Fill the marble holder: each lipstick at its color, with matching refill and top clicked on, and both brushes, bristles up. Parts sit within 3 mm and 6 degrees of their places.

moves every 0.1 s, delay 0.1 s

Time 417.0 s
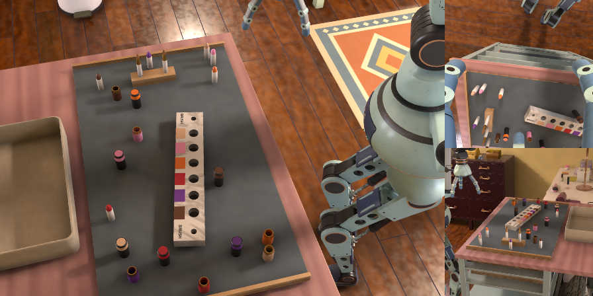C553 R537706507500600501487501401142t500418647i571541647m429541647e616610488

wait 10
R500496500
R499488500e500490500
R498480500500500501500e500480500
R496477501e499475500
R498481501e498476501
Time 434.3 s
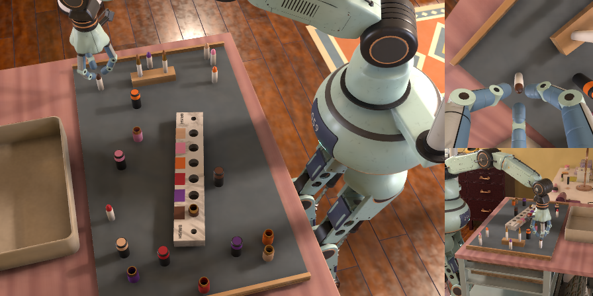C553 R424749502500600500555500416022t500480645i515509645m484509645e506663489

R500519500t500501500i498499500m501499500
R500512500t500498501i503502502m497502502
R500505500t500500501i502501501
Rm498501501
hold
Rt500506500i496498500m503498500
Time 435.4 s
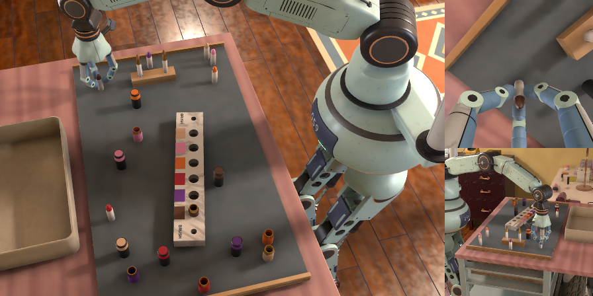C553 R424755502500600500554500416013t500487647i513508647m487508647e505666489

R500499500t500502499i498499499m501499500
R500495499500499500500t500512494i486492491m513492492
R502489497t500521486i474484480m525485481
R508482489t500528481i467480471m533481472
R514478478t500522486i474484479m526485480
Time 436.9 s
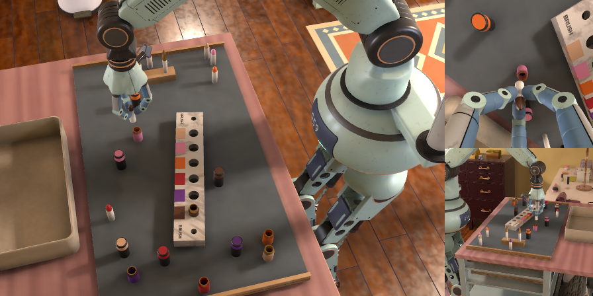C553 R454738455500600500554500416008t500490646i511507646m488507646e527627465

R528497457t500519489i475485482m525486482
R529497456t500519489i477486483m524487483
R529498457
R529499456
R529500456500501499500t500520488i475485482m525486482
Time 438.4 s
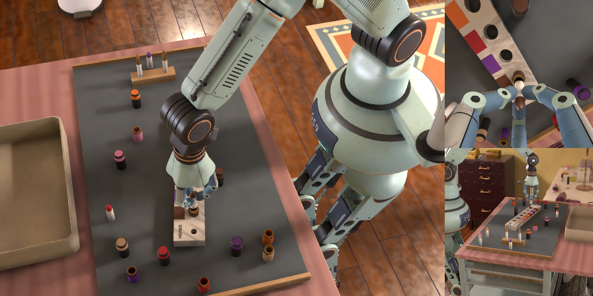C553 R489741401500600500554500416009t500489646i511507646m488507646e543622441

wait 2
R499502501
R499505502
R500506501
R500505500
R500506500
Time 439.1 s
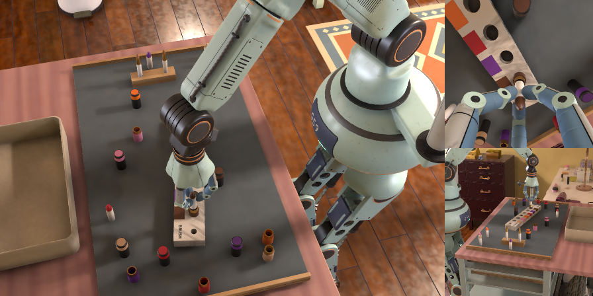C553 R489742401500600500554500416009t500489646i511507646m488507646e542622441

R500508500
R500510500
R500511500
R500514500
R500515500
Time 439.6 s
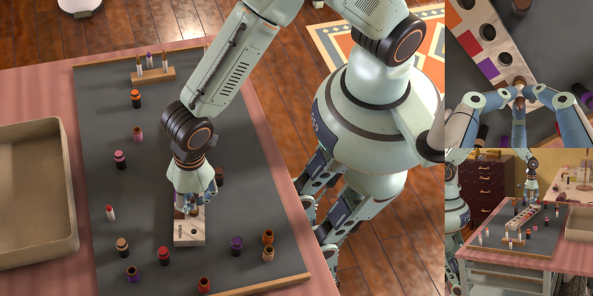C553 R489748401500600500554500416009t500489646i511507646m488507646e539625439

R500510500t500520488i476485482m525486482
Rt500522486i472484479m527484480
R500505500t500525484i470482476m530483477
R500500500t500526483i469481474m531482475
R500498500
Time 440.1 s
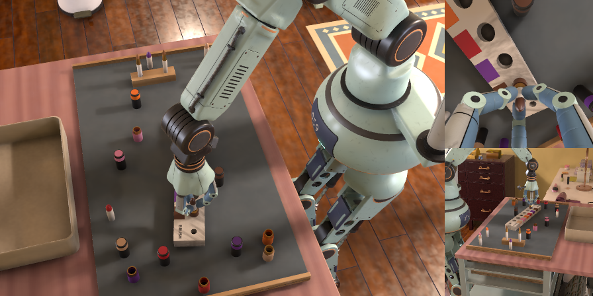C553 R489748402500600500554500416008t500490646i510507645m488507645e540625439

R500496500
Rt500521487i474484480m526485481
Rt500518489i477486483m523486484
hold
hold
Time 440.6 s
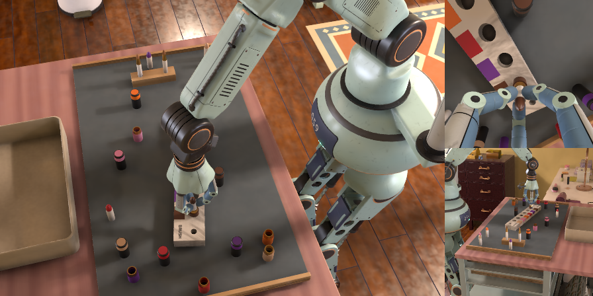C553 R489747401500600500554500416009t500490646i510507645m488507645e540625439

R500511500
R500520500
R500517500
R501514500t500521487i474484481m526485482
R501506500t500523486i471483479m528484479
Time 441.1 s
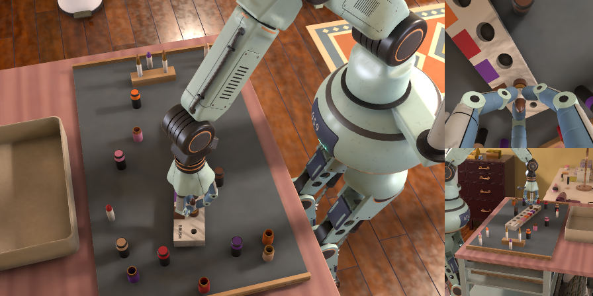C553 R489749401500600499554500416008t500490645i510507644m488507644e539626438

R500499500t500525484i469481475m531482476
R500497500t500525483m531482475
R500495500i469481474
Rt500521487i474484480m526485481
Rt500518489i477486484m523487484
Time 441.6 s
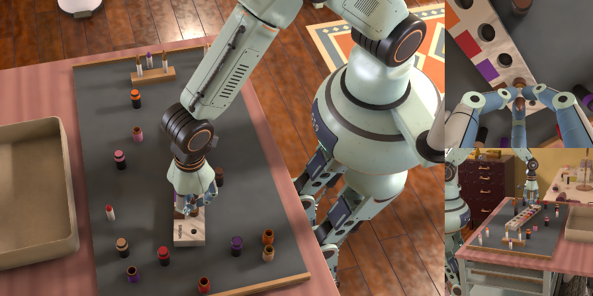C553 R489747401500600500554500416008t500490645i510507645m488507645e540625439

hold
Rt500519489
hold
Rt500512494i485491491m515492492
R500503500500501500500t500502499i497498499m503498499
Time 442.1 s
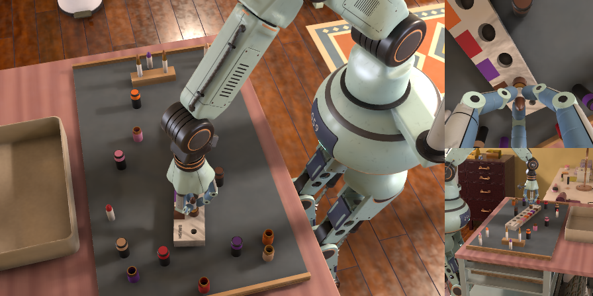C553 R489747401500600500554500416009t500489646i511507646m488507645e540625439

R500504500t500498500i501501500m499501500
R500503500t500497500i503502500m497502500
Rt500491500i507504500m493504500
Rt500487500i511506500m489506500
R500498500i509504500m493504500
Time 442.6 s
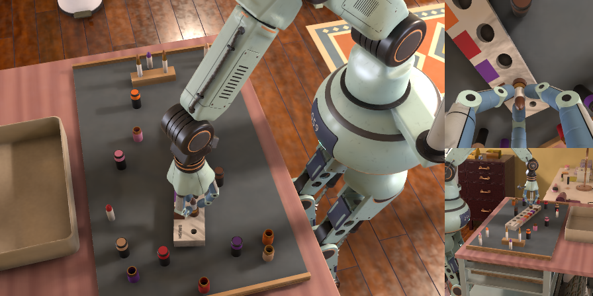C553 R489748401500600500553500415025t500480646i517511646m481511646e539625439

R500493500t500495500i505502500
R500485500500499500500m500500501
R500474500
R504470506
R514478522500501500500
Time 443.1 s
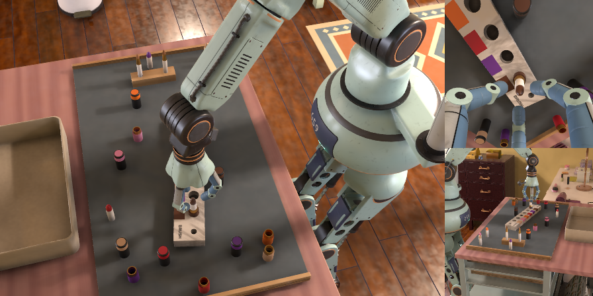C553 R489740402500600500554500416035t500475646i522513646m478513647e542622441

R521492536
R524504542
R523513540
R520519534
R514520525
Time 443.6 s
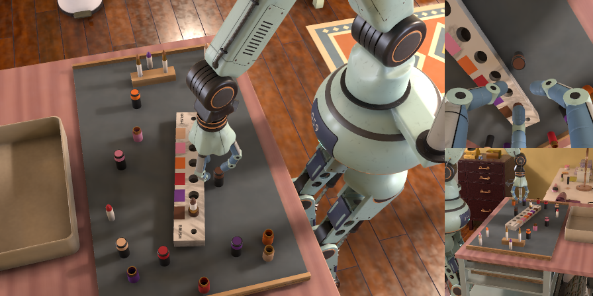C553 R502741422500600499553499415034t500475646i522513646m478512647e550612452

R508516514501501500500
R503511506
R501505502
hold
hold
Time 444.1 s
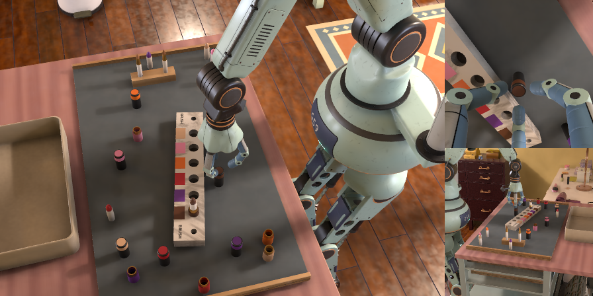C553 R504746426500600500552500415034t500475646i522513646m478512647e549613452

R498502498
R497505497
R498506498
R499508499
R500518500
R500526500
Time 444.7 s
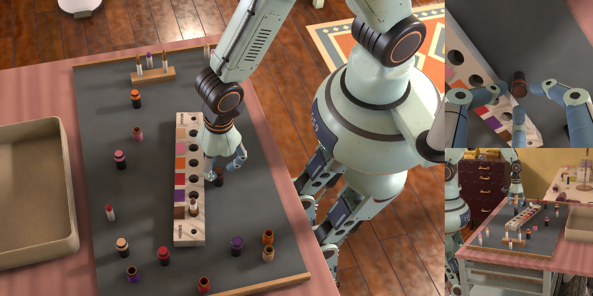C553 R503749426500600500552500415034t500475646i522513646m478512647e545616450

R500524500
R500516500
R500508500
hold
hold
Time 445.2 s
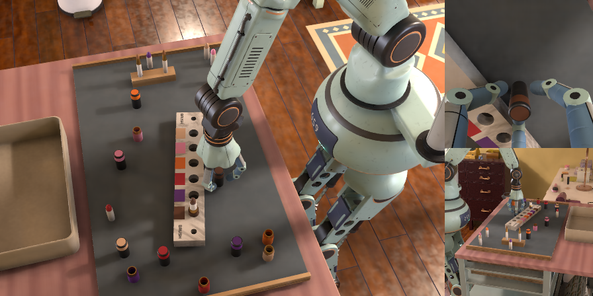C553 R503759425500600500552500415034t500475646i522513646m478512647e540620447

hold
R500500500500499500500t500504501i497498501m505497500
hold
R501500501500499500500t500505500i496498500m505497500
Rt500506500i495497500m505497500
R500500500t500506500i495497500m505497500
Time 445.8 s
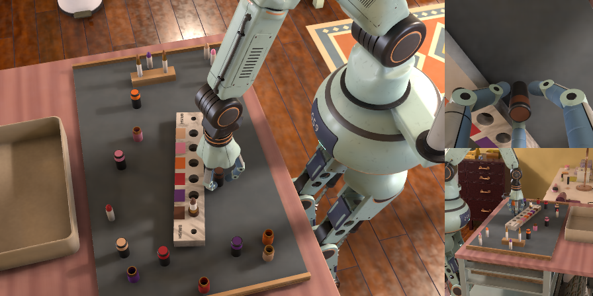C553 R503759426500600500553500415025t500480647i519511647m483510647e540620447

R499499500t500505500i495498500m505497500
R500495500500501500500t500505497i493496496m507496496
R500490499t500516491i480488487m520489487
R497480494t500525484i470482476m531482475
R494472489t500528483i467481474m533481473
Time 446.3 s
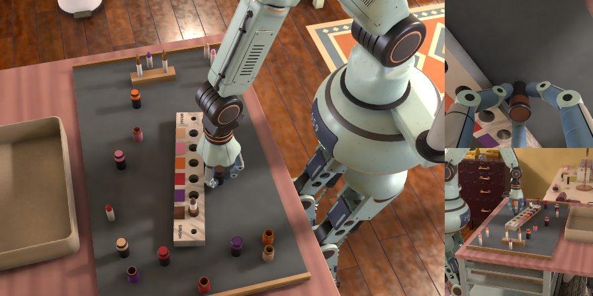C553 R503755425500600500553500415018t500483646i516509646m486508646e543618449

R490467481t500527483m532482474
R485467473500499500500
R482469467i469480475
R481474465t500526484
R482482467
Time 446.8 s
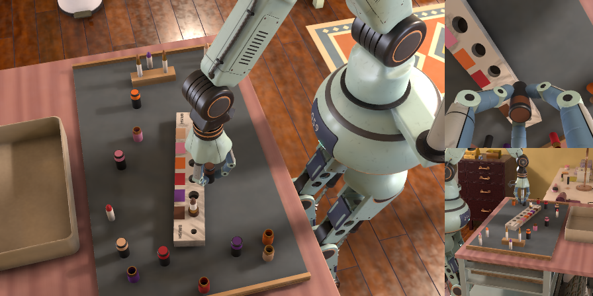C553 R495738412500600500553501415017t500484646i515510646m487508646e548615447

R485490472
R489499481
R494505490
R498505497
hold
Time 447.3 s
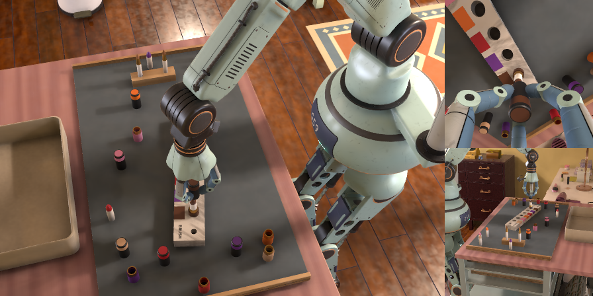C553 R489736401500600500553500415017t500484646i515509646m487508646e545620442

hold
R500500500
hold
R499504500
R498509500
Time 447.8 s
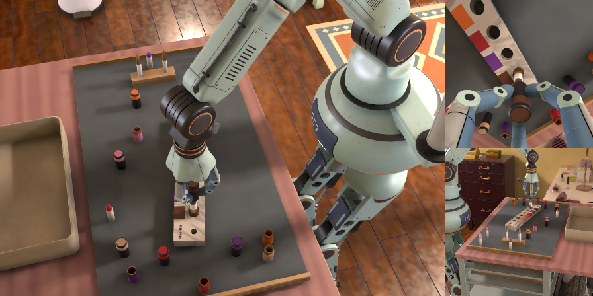C553 R489736401500600500553500415017t500484646i515509646m487508646e544620442

R498514500
R499517500
R500518500
R500517500
R501514500
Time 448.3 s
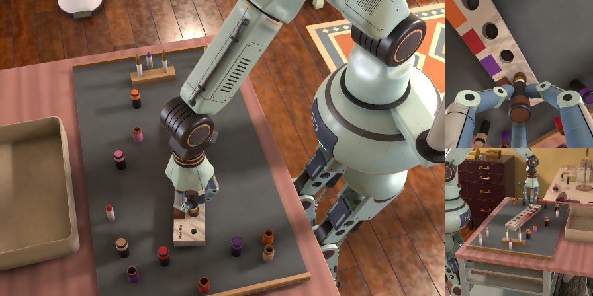C553 R489745401500600500553500415017t500484646i515509646m487508646e541624439

R500510500i469479475
R500505500
hold
hold
R500508500
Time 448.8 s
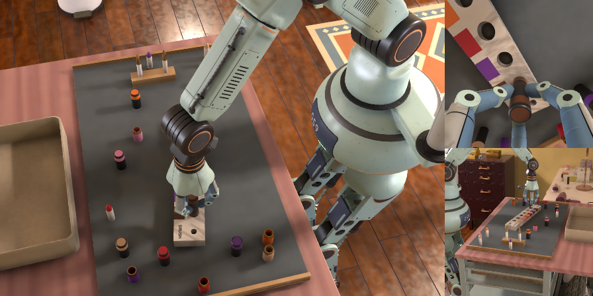C553 R489748401500600500553500415017t500484646i516509646m487508646e540625439

R500515500
R500512500
Ri468482475
R500505500
R500499500
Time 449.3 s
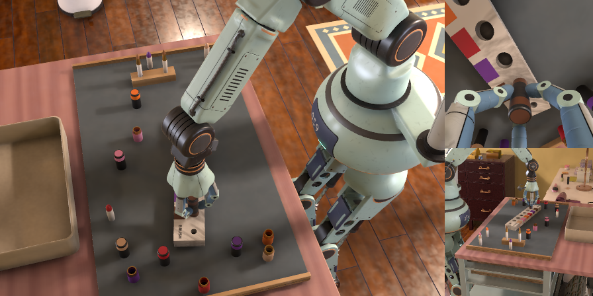C553 R489750401499600500553500415016t500484646i516509645m488508645e539626438

R500497500
R500496500
R500496500
hold
R500499500
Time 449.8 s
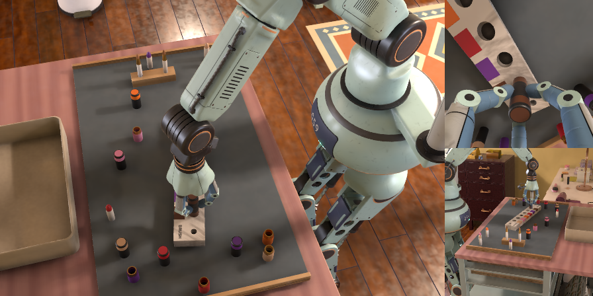C553 R489748401500600500553500415016t500484646i515509645m487508645e540625439

hold
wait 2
R500503500t500518490i478486486m522487485
R500505500500501500500t500504498i494496497m506497497
Rt500498500i501501500m499501500
Rt500497500i503502500m497502500
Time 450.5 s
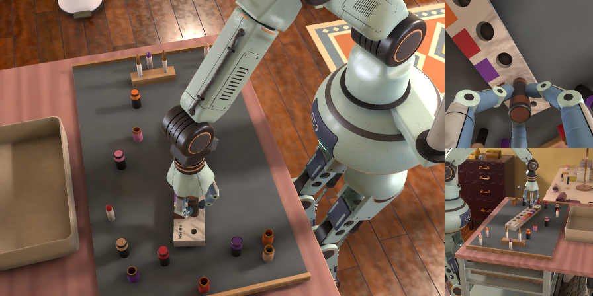C553 R489749401500600500553500415019t500483646i517510646m486508646e539626438

Rt500494500i504503500m494503500
R500500500t500493500i505503500m493504500
R500494500500499500500
R500485500500500500500t500498501i501500501
R500472500500507500500m499500501
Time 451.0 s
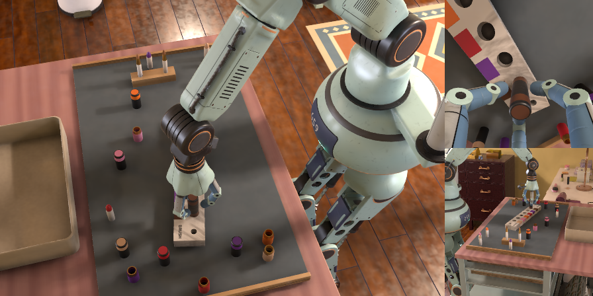C553 R489747401500600500553500415034t500475646i522513646m479512646e540625439

R498465497500515499500
R485476482500518499500
R471494466500519500500
R464507458500519500500
R464512457500519500500
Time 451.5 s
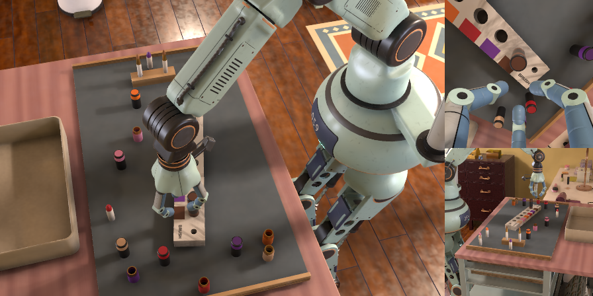C553 R478737389500600500523500403033t500476647i521512647m479512647e537629435

R465515458500519500500
R466517459500519500500
R468520463500519501500
R473521468499518501500
R483518479499511501500
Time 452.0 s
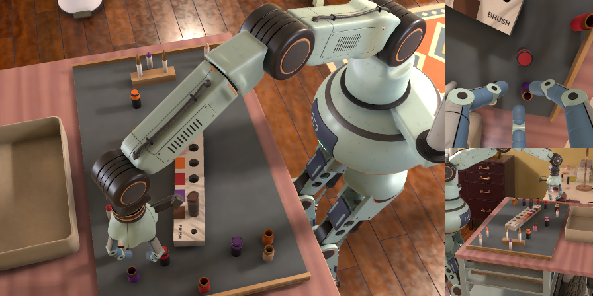C553 R461746369501600501487501401033t500476647i521512647m479512647e526659421

R491514489
R497507496
hold
hold
hold
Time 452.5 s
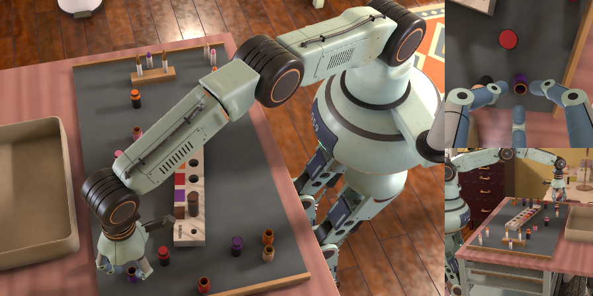C553 R459750366500600500484500401033t500476647i521512647m479512647e524667419

R499502499t500501500i499499500m501499500
R500505498
R500507499
R500507500
R500508500
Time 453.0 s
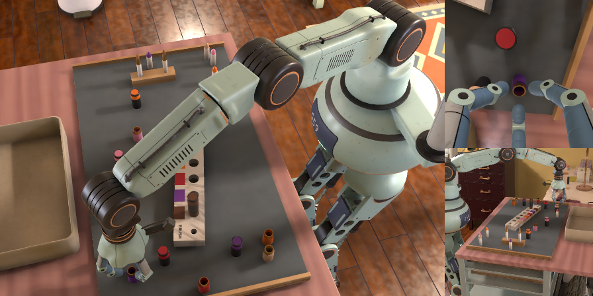C553 R459752365500600500484500401031t500477647i520512647m479511647e524668419

R500510500
R500507500
hold
hold
Rt500506500i495497500m505498500
R500500500500499500500
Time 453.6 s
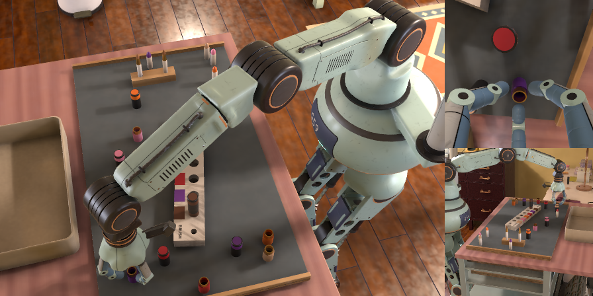C553 R459755366500600500484500401029t500478647i519511647m480511647e524670419

Rt500506500i495497500m505497500
Rt500506500i495497500m505497500
Rt500506500i495497500m505497500
R501499500t500503500i495497500m505497500
R501495500500501500500t500503498i495497497m504497497
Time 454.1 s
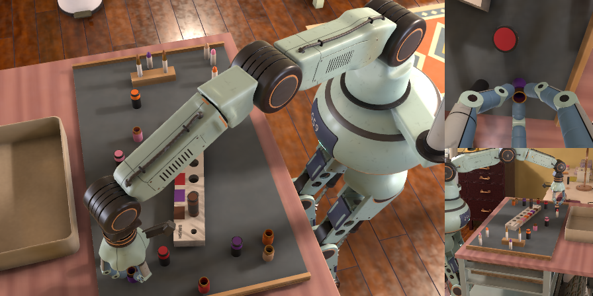C553 R459755366500600500485500401016t500485648i514508648m486508648e524669419

R501488502t500507496i490494494m510494494
R505477509500498500500t500512494i485492491m514492491
R511469518500494500500t500512494i486492491m515493492
R517465527500493500500
R521465533500493500500
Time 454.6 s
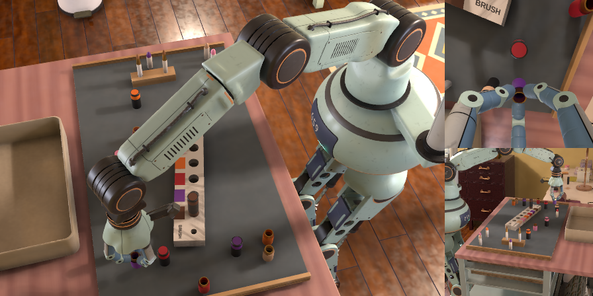C553 R462744371500600500490500400014t500486646i513508647m486507647e526657422

R524467537500493499500t500510495
R525471539501493499500
R525475541501492499500
R526479543501492499500
R527486544500493500500
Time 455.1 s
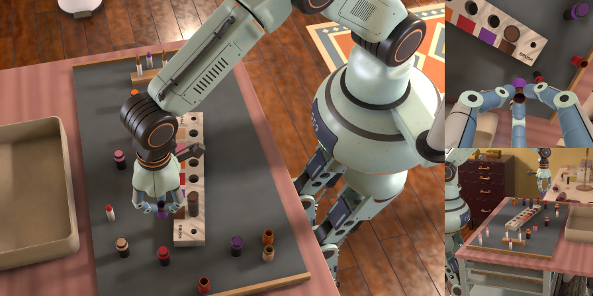C553 R477727394500600500506500400014t500486646i513507646m487508647e540624439

R527496544500493500500
R524513539501493499500
R519530531501493499500
R511539518
R504539507
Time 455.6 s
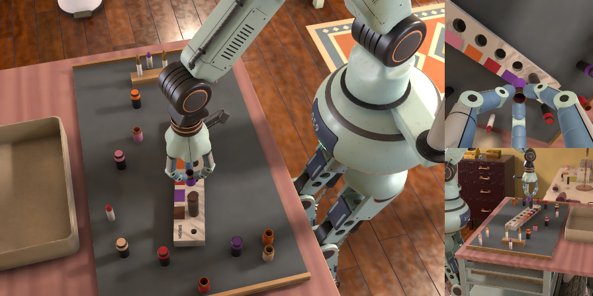C553 R488737412500600499517499401014t500486646i513507646m487508647e545617448

R501530501
R500519500
R500508500
hold
hold
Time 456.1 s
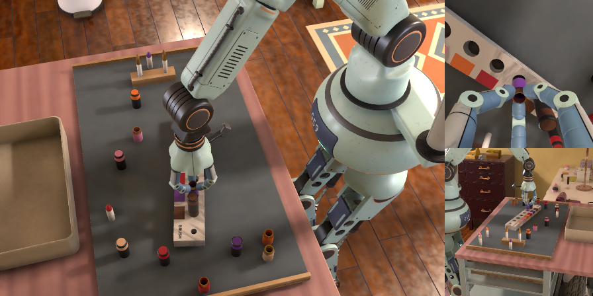C553 R489746413500600500517500401014t500486646i513507646m487508647e541621445

R499502500
R499505500
R500506500
R500505500
R500506500
R500507500
